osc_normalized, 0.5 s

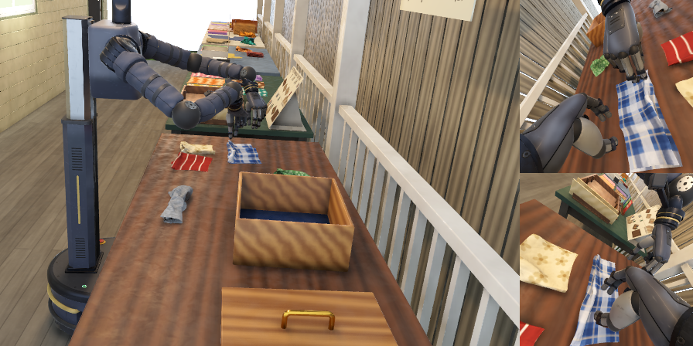R 490 -34 102, 1 0 -100, 27 96 0, 39, tips 15 19 125, 24 74 125, 6 73 125, -10 40 66, -21 39 60. L 584 99 113, -1 -1 -100, -36 93 0, 37, tips 15 -21 124, 24 -73 126, 7 -73 125, -10 -40 66, -21 -39 60. Base. Camera 325 -2143 686, 13 93 -33, 99 -11 8

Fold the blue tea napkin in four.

[0.046, 0.171, -0.137, -0.011, -0.014, 0.418, 0.24, 0.000, 0.003, 0.000, -0.003, -0.001, -0.001, 0.002, 0.005, -0.001, -0.006, 0.000, -0.001, 0.000, 0.000, 0.000, 0.066, -0.186, -0.184, 0.003, 0.018, -0.345, 0.22, 0.000, 0.000, 0.000, 0.000, 0.000, 0.000, 0.000, 0.000, 0.000, 0.000, 0.000, 0.000, 0.000, 0.000, 0.000, 0.000, 0.000, 0.000]
